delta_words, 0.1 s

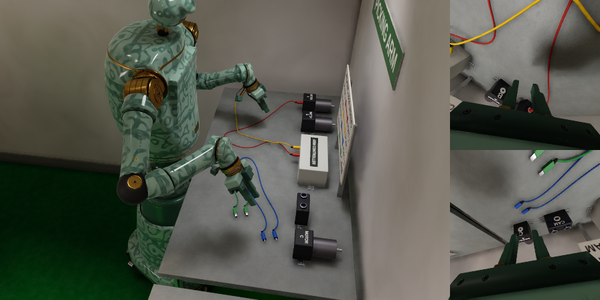R 82 969 978, 52 83 -19, 32 2 95, 29. L 169 1033 1619, 48 88 0, -37 19 91, 27. Base. Camera 1932, -1 62 79, 100 1 0

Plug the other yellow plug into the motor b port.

R right 0 tipaway 0 L left 24 down 2 away 59 tipaway 1 ccw 11 tipleft 1 B500500500
